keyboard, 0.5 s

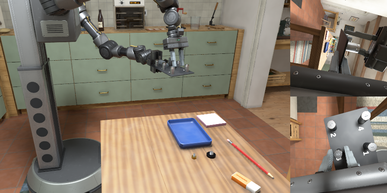R 156 270 1049, 14 95 -29, -90 0 -43, 31. L 100 289 1081, 44 1 -90, 0 -100 -1, 3. Camera 396, 0 38 92, 100 0 0

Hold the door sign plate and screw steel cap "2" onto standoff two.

R> x31 L> z27
